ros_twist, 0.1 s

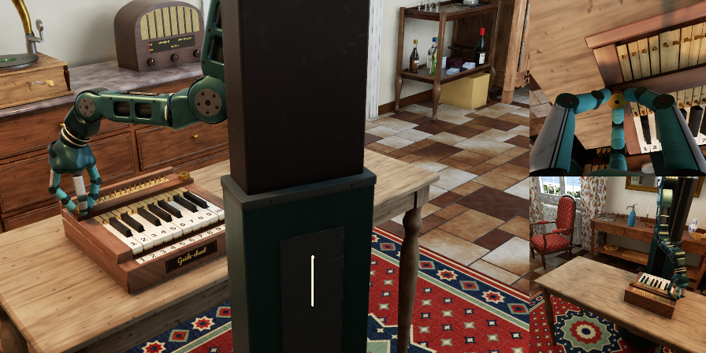R 312 332 114, 0 -1 -100, -44 -90 1, 22, tips 0 -20 151, 16 9 152, -16 9 151. Base. Camera -926 364 680, 86 -33 -40, -37 -93 -3

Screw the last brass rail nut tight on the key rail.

twist: {linear: {x: -0.001, y: 0.001, z: 0.004}, angular: {x: 0.06, y: 0.00, z: 1.38}}
gripper: {position: 0.023}
thumb: {thumb_x: 0.000, thumb_y: 0.000, thumb_z: 0.000}
index: {index_x: 0.003, index_y: 0.012, index_z: 0.001}
middle: {middle_x: -0.001, middle_y: 0.011, middle_z: 0.001}
cmd_vel: {linear: {x: 0.000, y: 0.000}, angular: {z: 0.00}}
